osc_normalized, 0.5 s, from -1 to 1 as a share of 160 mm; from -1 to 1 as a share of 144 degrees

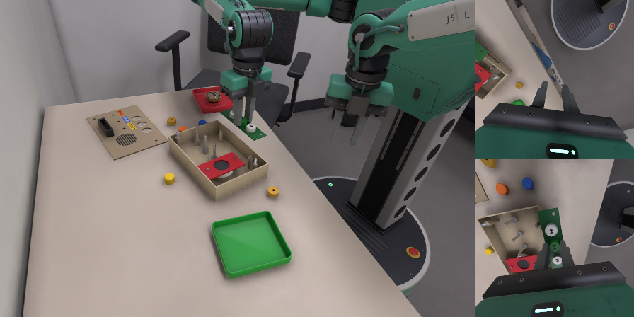R 499 -133 87, 1 1 -100, -100 -4 -1, 22. L 400 84 133, 0 0 -100, -65 76 0, 30. Base. Camera 902 397 506, -46 -62 -63, -83 56 6

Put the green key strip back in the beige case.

[0.239, 0.129, -0.006, 0.000, 0.001, 0.004, 0.66, 0.000, 0.001, 0.000, 0.000, 0.000, 0.000, 0.46, 0.000, 0.000, 0.000]
